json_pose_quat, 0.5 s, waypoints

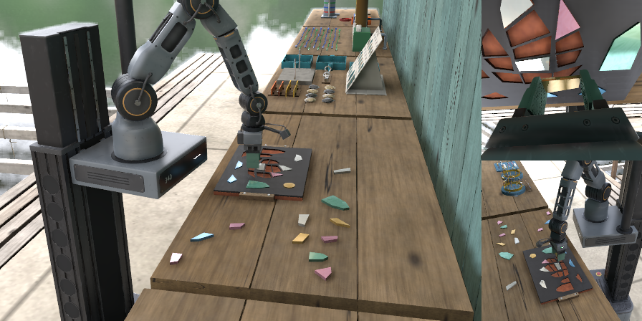R 319 234 878, 0 -1 -100, 31 -95 1, 54. Base. Camera 884 -1187 1506, -36 85 -38, 92 39 -2
{"arm": {"position": [0.319, 0.234, 0.878], "rotation": [0.005, 0.987, 0.159, 0.000], "gripper": 0.054}, "base": [0.000, 0.000, 0.000]}

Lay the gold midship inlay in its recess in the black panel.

{"arm": {"position": [0.299, 0.276, 0.860], "rotation": [0.002, 0.995, 0.101, -0.001], "gripper": 0.047}}
